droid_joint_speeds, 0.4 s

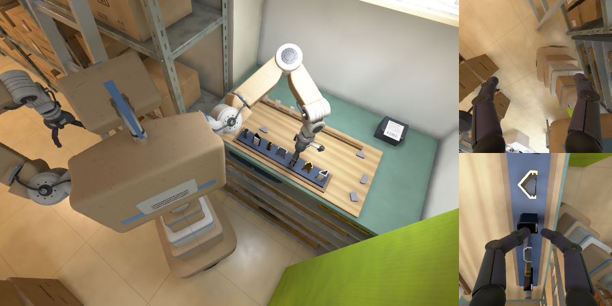R joints 148 61 56 117 61 14 -38, -111 -574 114, -2 4 -100, -47 88 4, 17, tips 0 -17 146, 0 17 147. L joints 132 39 -105 122 -84 34 -99, 317 258 255, 0 0 -100, 0 -100 0, 126, tips 0 75 146, 0 -74 147. Torso joints 541. Base. Camera -431 -65 979, 47 -24 -85, -45 -89 0

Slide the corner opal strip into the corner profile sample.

[-0.19, -0.41, 0.36, -0.03, -0.09, 0.24, 0.40, 0.83, 0.000, 0.000, 0.000, 0.000, 0.000, 0.000, 0.00, 0.00, 0.00, 0.00, 0.00, 0.00, 0.00, 0.00, 0.000, 0.000, 0.000, 0.000, 0.000, 0.000, 0.000, 0.000, 0.000, 0.000]
